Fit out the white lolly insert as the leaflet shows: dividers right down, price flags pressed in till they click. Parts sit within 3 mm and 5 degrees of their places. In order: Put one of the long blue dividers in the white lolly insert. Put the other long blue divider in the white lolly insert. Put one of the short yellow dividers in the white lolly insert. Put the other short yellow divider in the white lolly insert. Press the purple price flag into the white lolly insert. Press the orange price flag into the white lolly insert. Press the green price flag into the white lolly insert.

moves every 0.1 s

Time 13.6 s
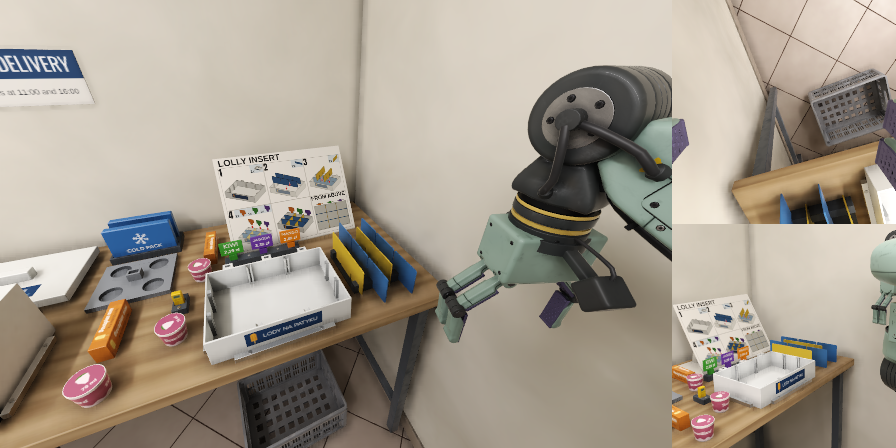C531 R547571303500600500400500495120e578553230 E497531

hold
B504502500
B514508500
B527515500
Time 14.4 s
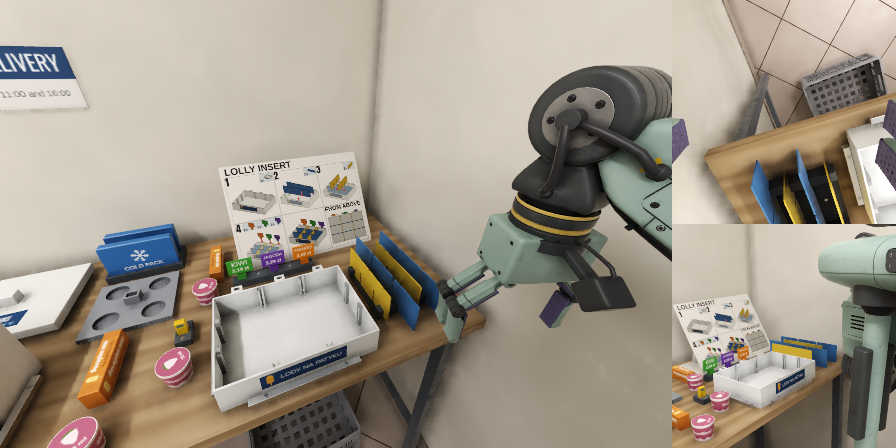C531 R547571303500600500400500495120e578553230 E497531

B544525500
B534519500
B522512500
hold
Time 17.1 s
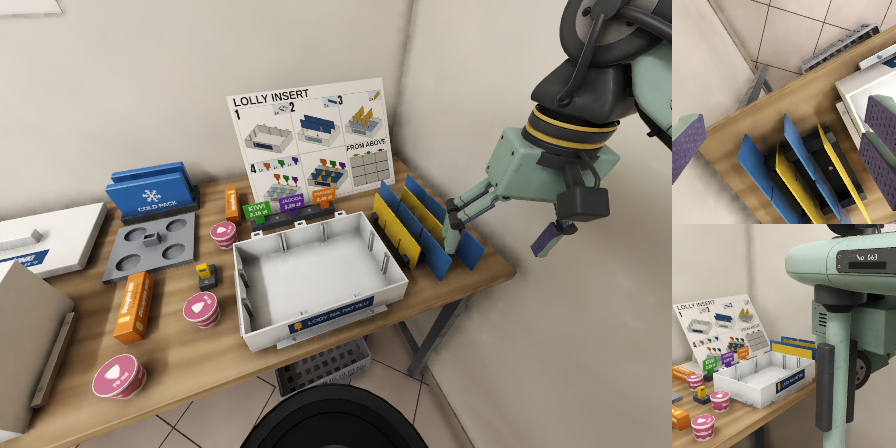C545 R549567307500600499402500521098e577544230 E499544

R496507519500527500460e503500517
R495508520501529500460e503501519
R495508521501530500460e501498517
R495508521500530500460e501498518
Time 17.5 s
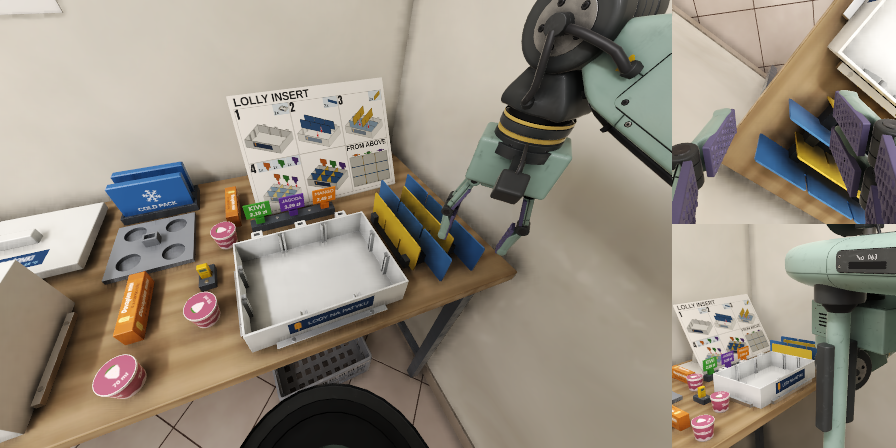C545 R547571316500600500419500558061e578543238 E499544

R496508521500530500462e501500520
R496509521501530500500e501501519
R496508521501530500500e500500518
R495507521501530500500e501503520
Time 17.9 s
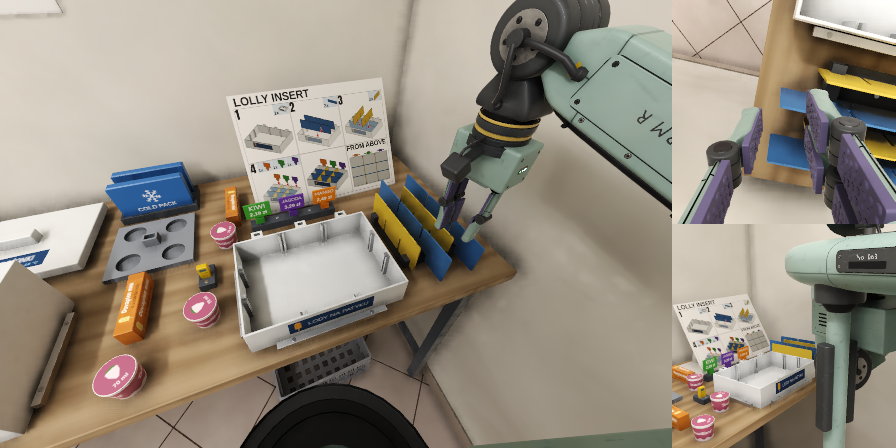C545 R546574324500600500451500587025e578543246 E499544

R495508520500529500500e500501519
R495508520500529500500e499500518
R496508520500530500500e498500518
R495508521501530500500e498501518
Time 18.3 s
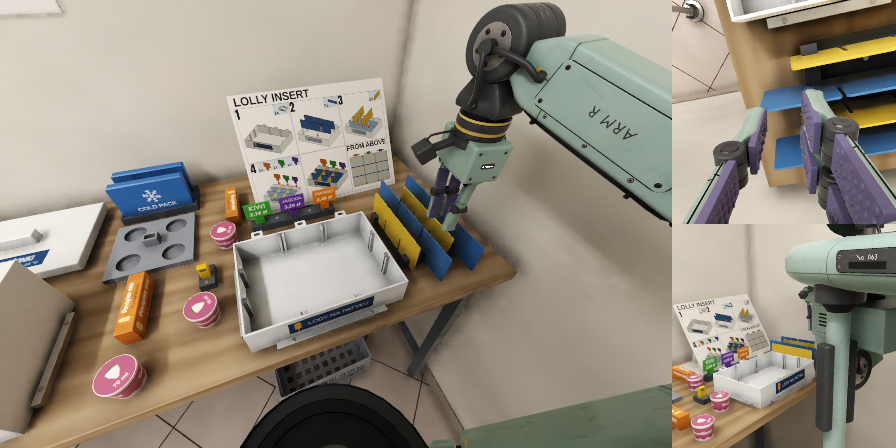C545 R544577333500600499491501600023e578543254 E499544

R496508521501530500500e498500518
R496508521500530500500e498502519
R495508521500530500500e497502519
R495508521500529500500e497502519
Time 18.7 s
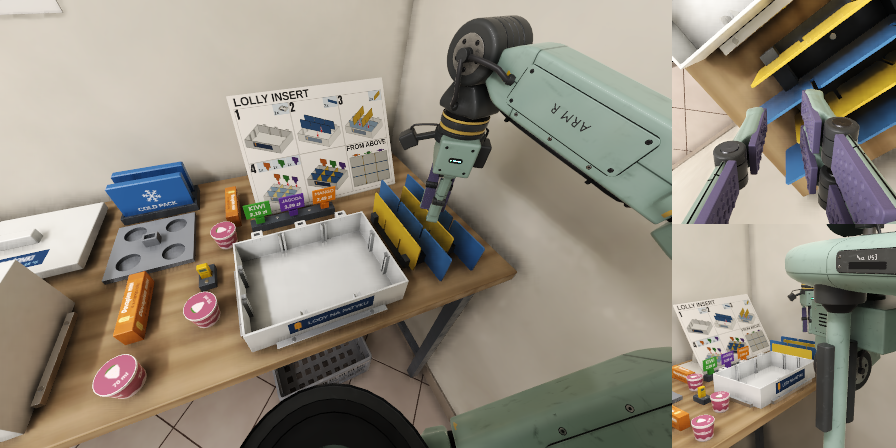C545 R542581342500600499534501594023e577544262 E499544

R495507521501529500500e495497516
R495508521501530500500e494494514
R496508520500530500500
R496508520500530500500
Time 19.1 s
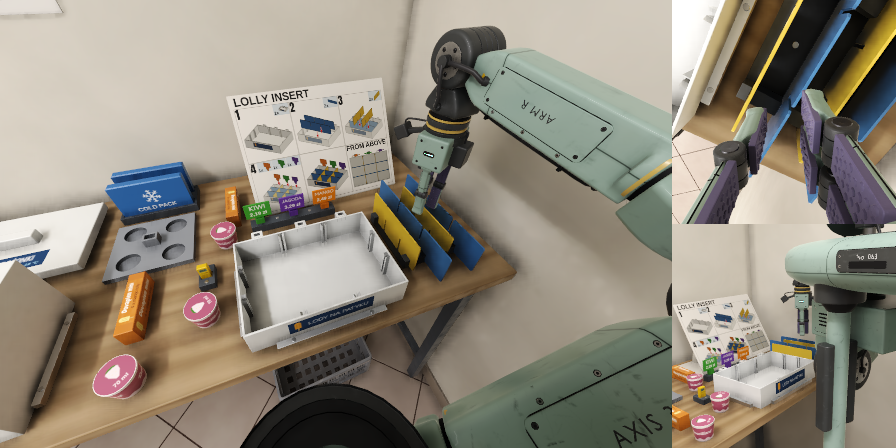C545 R540584350500600499570501572023e574542269 E499544

R496508519501528500500e494500517
R496508517501524500500e498509516
R497510514500520500500e499509514
R498511510500515500500e499505509
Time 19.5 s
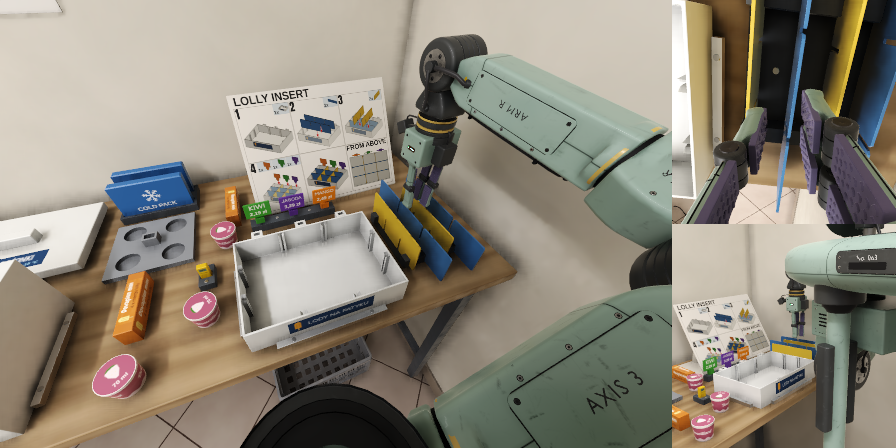C545 R538587357500600500589501545023e572543276 E499544

R498511506500509500500
R499508503501505500500
hold
hold
